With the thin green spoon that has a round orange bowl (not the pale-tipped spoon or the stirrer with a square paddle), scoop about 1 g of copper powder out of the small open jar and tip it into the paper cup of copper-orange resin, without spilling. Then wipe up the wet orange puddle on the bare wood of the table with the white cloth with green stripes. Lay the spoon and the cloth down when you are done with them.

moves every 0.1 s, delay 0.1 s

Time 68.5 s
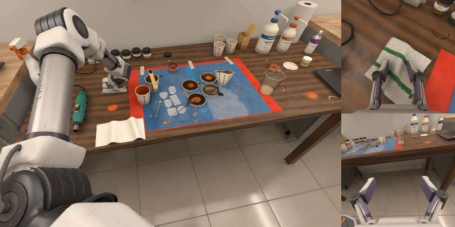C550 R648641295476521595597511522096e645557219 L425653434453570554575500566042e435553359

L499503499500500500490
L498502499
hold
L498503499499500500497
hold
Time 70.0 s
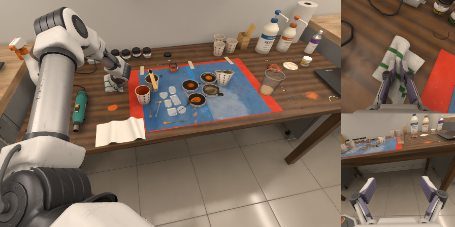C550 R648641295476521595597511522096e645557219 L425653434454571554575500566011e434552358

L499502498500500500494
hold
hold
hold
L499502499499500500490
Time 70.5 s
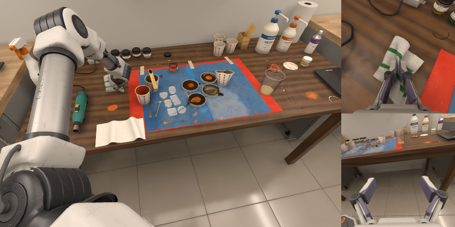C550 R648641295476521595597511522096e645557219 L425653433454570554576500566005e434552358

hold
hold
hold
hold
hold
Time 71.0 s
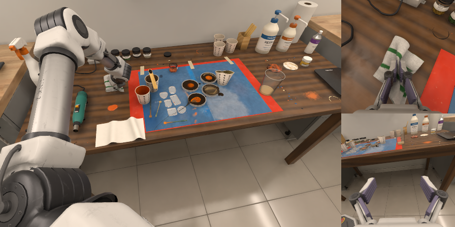C550 R648641295476521595597511522096e645557219 L425653433453570554576500566005e435552358

hold
L499495497
L499487496
L500475494
L501465490
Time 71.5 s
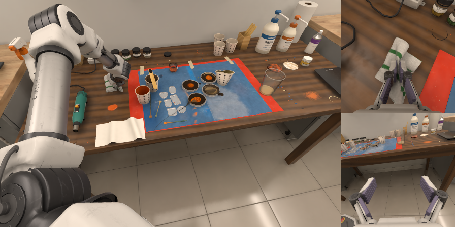C550 R648641295476521595597511522096e645557218 L425648432454571553576500565005e431548356

L501462484
L503466478
L505477466
L507488454
L508495446
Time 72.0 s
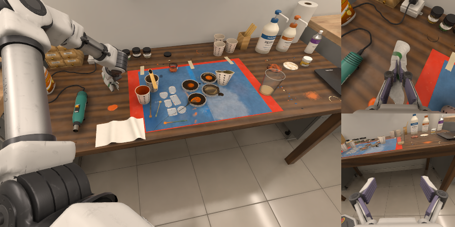C550 R648641295475521595597511523096e645557218 L428634418454571554576500565005e417538347

L508499444
L508503446
L507508453
L504516468
L502524481
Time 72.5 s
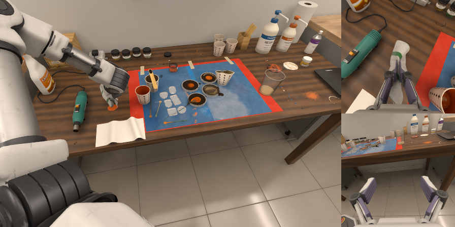C550 R648641295476521595597511522096e645557219 L432637394454570554576500565005e409540344

L501529492
L500528497
L499522498
L499514498
L500507499500500499500
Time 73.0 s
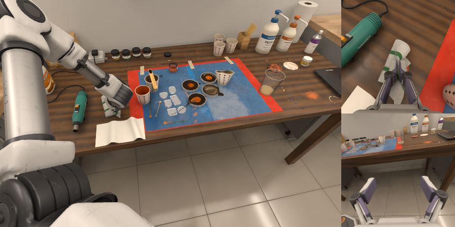C550 R648641295476521595597511522096e645557218 L432649392453571553575500566005e418544350

L500503499
L499501499
L499501499
L499501499
L499502499
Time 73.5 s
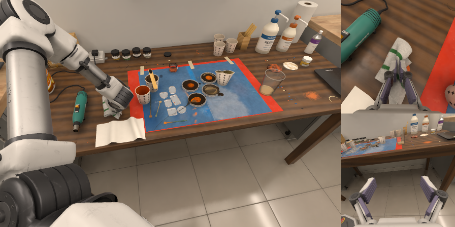C550 R648641295476521595597511522096e645557219 L432651392454571553575500566005e419544351

hold
L500502499
hold
L499502499
L499502500
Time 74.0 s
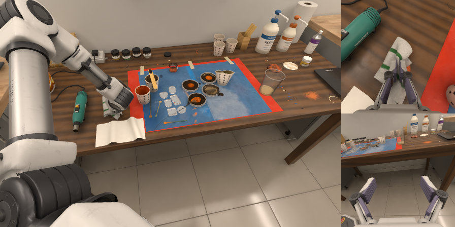C550 R648641295476521595597511522096e645557219 L432651392454571553575500566005e420544352

L499502500
L500502499
L500502499
hold
L499502499
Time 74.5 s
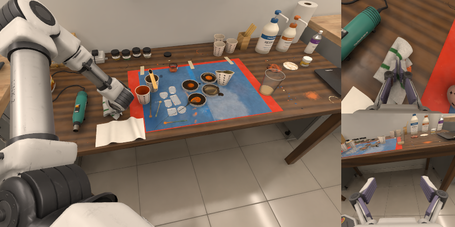C550 R648641295476521595597511522096e645557219 L432652393453570554575500566005e421545352

hold
hold
hold
hold
hold
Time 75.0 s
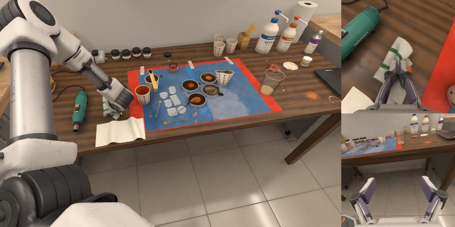C550 R648641295476521595597511522096e645557219 L432652393453570554575500566005e421545352

L499501499
hold
hold
hold
hold
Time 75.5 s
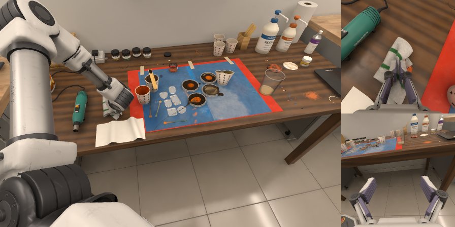C550 R648641295476521595597511522096e645557219 L432652393454571554575500566005e420545352

hold
hold
L498501499
hold
L498501498
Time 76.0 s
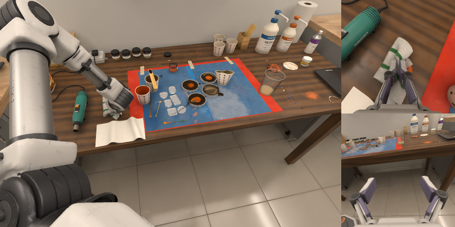C550 R648641295476521595597512522096e645557219 L432652392454571554575500566005e420545352

L498501497
L499501496
L501501496
L502501497
L503500498
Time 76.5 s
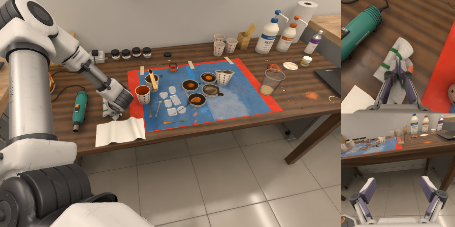C550 R648641295476521595597511522096e645557219 L432652391454570554575500566005e420545352

L505501500
L505501502
L503501505
L501501506
L498501507
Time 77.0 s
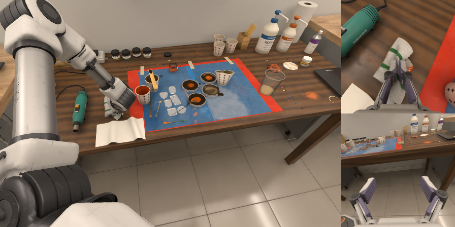C550 R648641295476521595597512522096e645557219 L434652393453571553575500566005e425544353

L495500506
L493501504
L492501502
L491501499
L492501497
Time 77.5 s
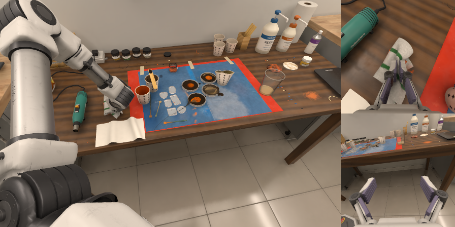C550 R648641295476521595597512522096e645557219 L431652394454571553575500566005e420545352

L493501494
L496501493
L498501492
L501501492
L503501493
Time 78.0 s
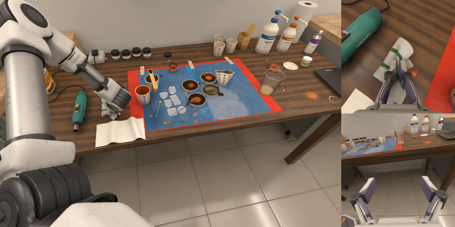C550 R648641295475521595597511522096e645557219 L430652391454571554576500566005e417546351

L503501495
hold
hold
hold
hold
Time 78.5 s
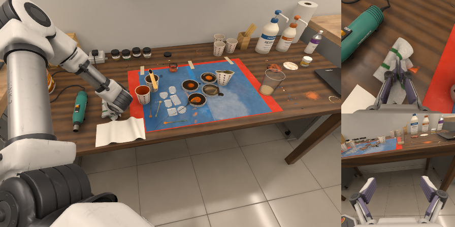C550 R648641295476521595597511522096e645557219 L431652390453570554575500566005e418545351

hold
hold
hold
hold
hold
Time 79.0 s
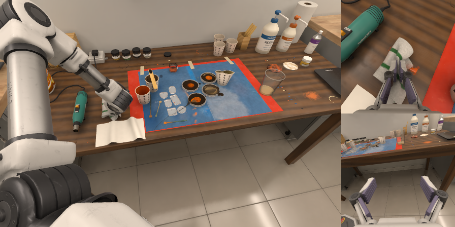C550 R648641295476521595597511522096e645557219 L431652390453570554575500566005e418545351

hold
hold
hold
hold
hold
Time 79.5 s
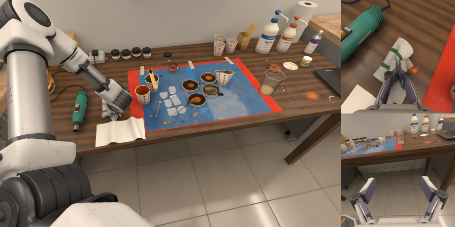C550 R648641295476521595597511522096e645557219 L431652390453570554575500566005e418545351

hold
hold
hold
hold
hold
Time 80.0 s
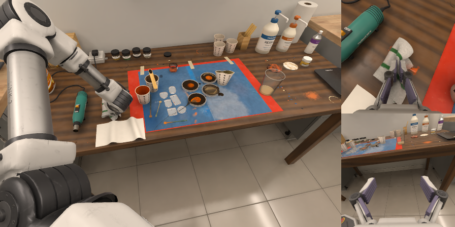C550 R648641295476521595597511522096e645557219 L431652390453570554575500566005e418545351

hold
hold
hold
hold
hold
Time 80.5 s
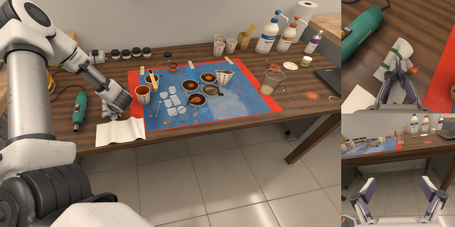C550 R648641295476521595597511522096e645557219 L431652390453570554575500566005e418545351

hold
hold
hold
hold
hold
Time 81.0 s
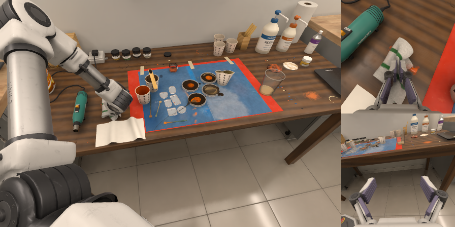C550 R648641295476521595597511522096e645557219 L431652390453570554575500566005e418545351

L500500499
L500495499
L500487499
L501475500
L502465500
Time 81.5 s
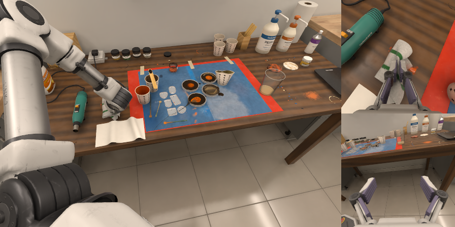C550 R648641295475521595597511522096e645557218 L432647390454571553576500566005e414543348

L507464502
L513470504
L517486507
L518503507
L513519504
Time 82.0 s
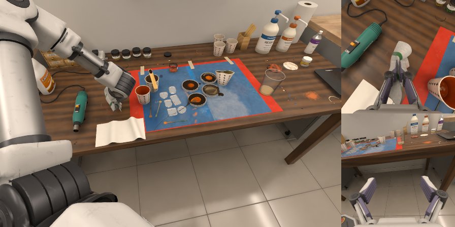C550 R648641295476521595597511522096e645557219 L438637393453571553575500566005e422534347

L506526501
L500527499
L499522499
L499515499
L500509499
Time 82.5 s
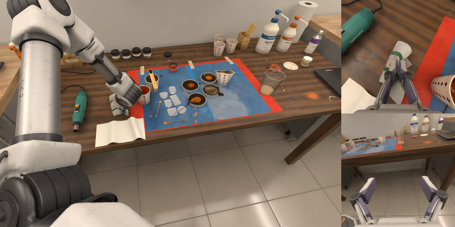C550 R648641295476521595597511522096e645557218 L440649393454571553575500566005e433539353

L499505499
L499502499
L499502499
L500502499
L500503499
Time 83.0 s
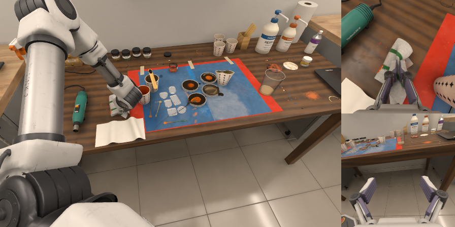C550 R648641295476521595597511522096e645557219 L440651393454571553575500566005e434541354

L499503499
L499503499
L499502499
L499502499
hold
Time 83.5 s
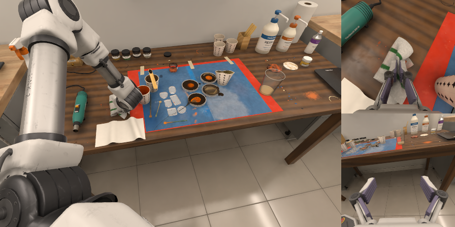C550 R648641295476521595597511522096e645557219 L440652393454571553575500566005e435541355

hold
hold
hold
hold
hold
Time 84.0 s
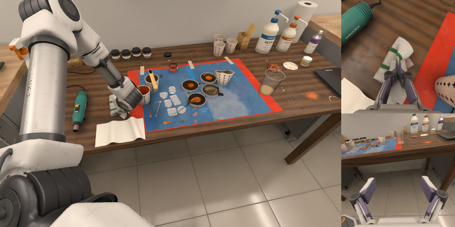C550 R648641295476521595597512522096e645557219 L440652393454571554575500566005e435541355

hold
hold
hold
hold
hold
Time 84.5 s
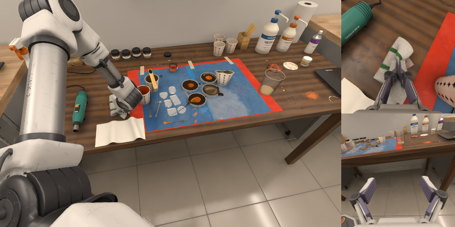C550 R648641295476521595597512522096e645557219 L440652393454571554575500566005e435541355

L498501499
L497501498
L497501497
L498501496
L500501496
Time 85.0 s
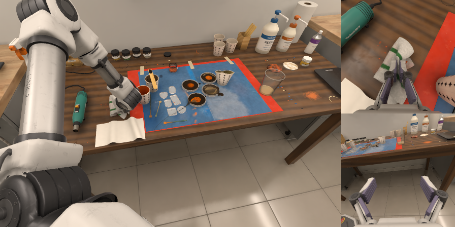C550 R648641295476521595597511522096e645557219 L439652393454571554576500566005e434542354

L502501496
L504501497
L505501498
L505501501
L504501504
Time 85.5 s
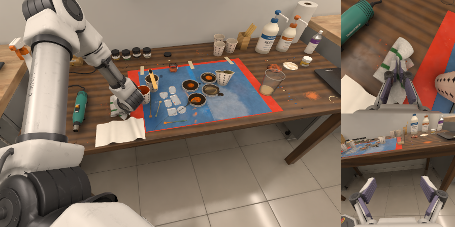C550 R648641295476521595597511522096e645557219 L441652392453571553575500566005e438541355

L502501506
L499501507
L496501507
L493501506
L491501504
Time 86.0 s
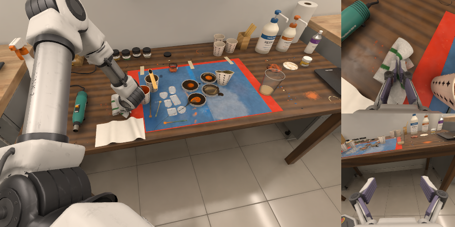C550 R648642295476521595597512522096e644557219 L441652395454571553575500566005e437541355

L491501501
L491501498
L492501495
L493501493
L496501492
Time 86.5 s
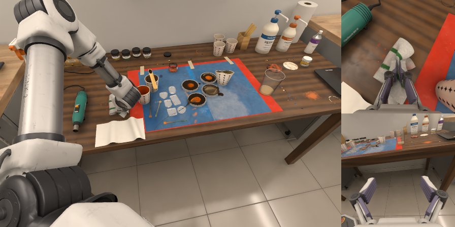C550 R648641295475521595597512523096e645557219 L438652394454571554576500566005e431542354

L499501491499500500500
hold
hold
hold
hold
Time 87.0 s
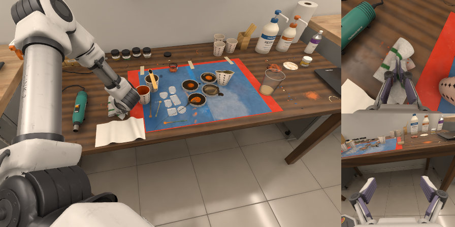C550 R648641295476521595597512522096e645557219 L438652392454571553576500566005e431542354

hold
hold
hold
hold
hold
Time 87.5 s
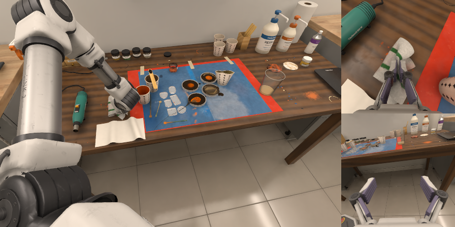C550 R648641295476521595597511522096e645557219 L438652392454571553576500566005e431542354

L498501498
L497501498
L495501499
L494501499
L492501499
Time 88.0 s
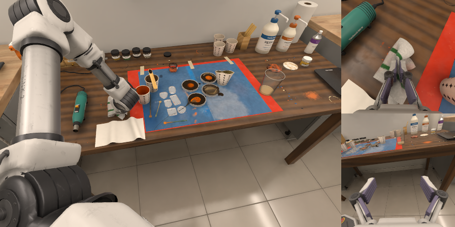C550 R648641295476521595597512522096e644557219 L436652392454571553576500565005e428542354

L491501499
L490501499
L490501499
L490501499
L490501499
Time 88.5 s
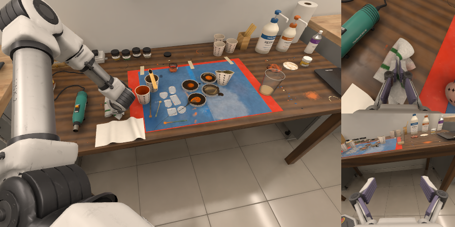C550 R648641295475521595597512523096e645557219 L433652392454571553576500565005e421544352

L490501499
L490501499
L490501500
L491501500
L491501501
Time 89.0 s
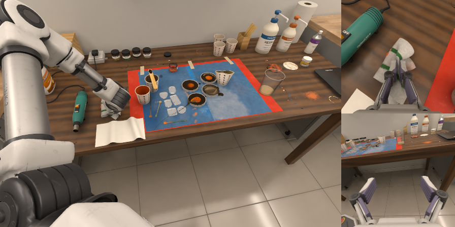C550 R648641295475521595597512523096e645557219 L429652392454571553576500565005e413547350

L491501503
L491501504
L492501504
L492501505
L492501505
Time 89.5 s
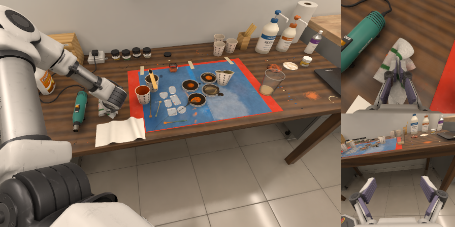C550 R648641295476521595597511522096e645557219 L425652394454571553576500565005e408549348

L491501504
L491501504
L491501504
L491501503
L491501503
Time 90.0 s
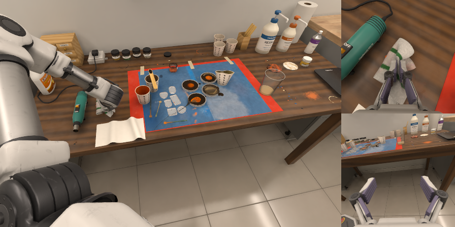C550 R648641295476521595597512522096e645557219 L422652396454571553576500565005e403551346

L490501502
L490501502
L490501502
L491501502
L492501502
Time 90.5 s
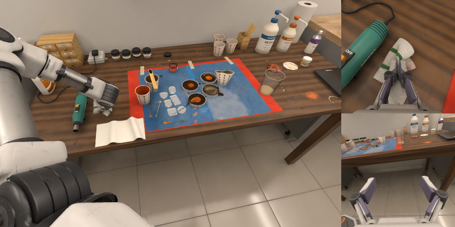C550 R648641295475521595597511522096e645557219 L418652397454571553576500565005e397555343

L494501501
L495501500
hold
hold
hold
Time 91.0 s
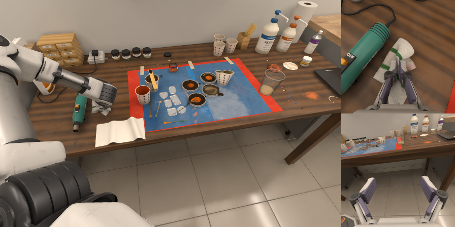C550 R648641295476521595597511522096e645557219 L417652398454571553576500565005e395556341

hold
hold
hold
L498494499
L498486500
